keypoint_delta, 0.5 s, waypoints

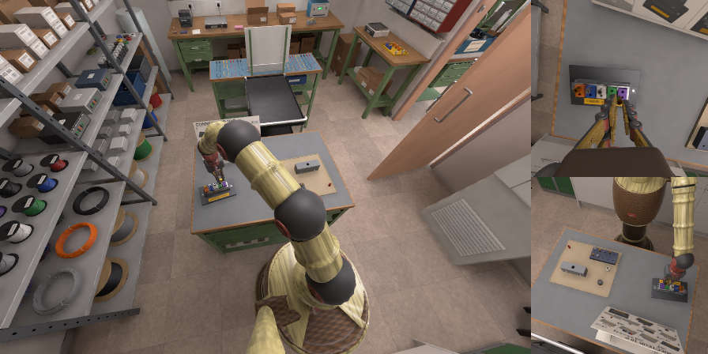R -258 888 545, 2 100 -1, 89 -1 46, 10. Base. Camera 1027, 0 85 53, 100 -1 0

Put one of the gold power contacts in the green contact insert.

R480511501507500505489500496 B500500500
